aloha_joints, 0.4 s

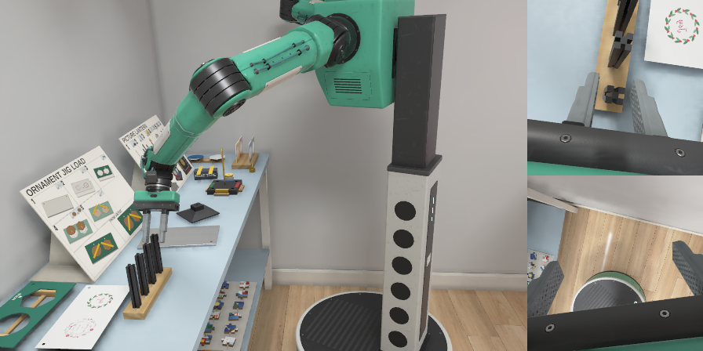R joints 105 2 78 143 91 94 -104, 229 -546 466, 30 -20 -93, -66 -75 -6, 110. L joints 28 81 -65 98 52 -81 -36, 359 666 122, -24 49 -84, 90 43 0, 32. Torso joints 799. Base. Camera -455 1359 637, 52 -78 -33, -84 -54 -5
[0.490, 1.418, -1.136, 1.703, 0.905, -1.406, -0.631, 0.29, 1.826, 0.030, 1.355, 2.494, 1.594, 1.635, -1.810, 1.00, 0.799, 0.000, 0.000, 0.000]

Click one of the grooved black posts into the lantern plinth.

[0.488, 1.419, -1.137, 1.706, 0.901, -1.400, -0.624, 0.00, 1.826, 0.030, 1.355, 2.494, 1.594, 1.635, -1.810, 1.00, 0.799, 0.000, 0.000, 0.000]
